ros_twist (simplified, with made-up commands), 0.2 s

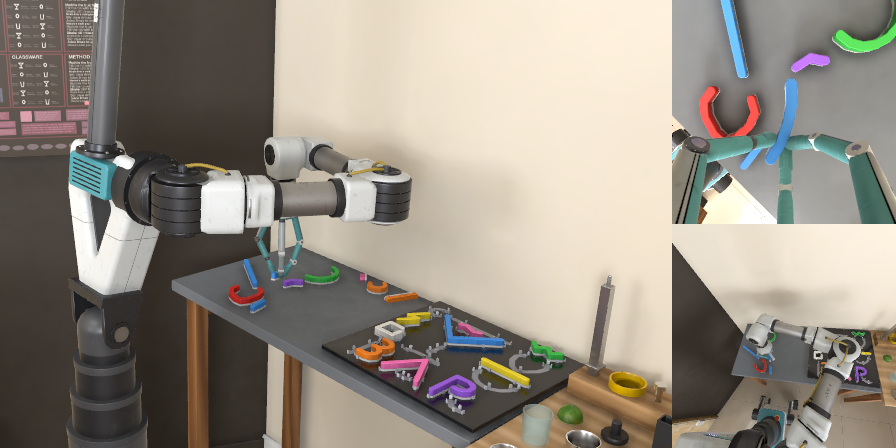R 455 -21 74, 0 1 -100, 34 -94 -1, 6, tips 0 -15 198, 5 4 198, -4 4 198. Base. Camera -766 -1399 833, 67 66 -32, 71 -70 5

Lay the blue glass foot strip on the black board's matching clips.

twist: {linear: {x: 0.024, y: -0.285, z: 0.001}, angular: {x: 0.02, y: -0.01, z: 0.64}}
gripper: {position: 0.008}
thumb: {thumb_x: 0.000, thumb_y: 0.000, thumb_z: 0.000}
index: {index_x: 0.000, index_y: -0.007, index_z: 0.000}
middle: {middle_x: -0.006, middle_y: -0.006, middle_z: 0.000}
cmd_vel: {linear: {x: 0.000, y: 0.000}, angular: {z: 0.00}}
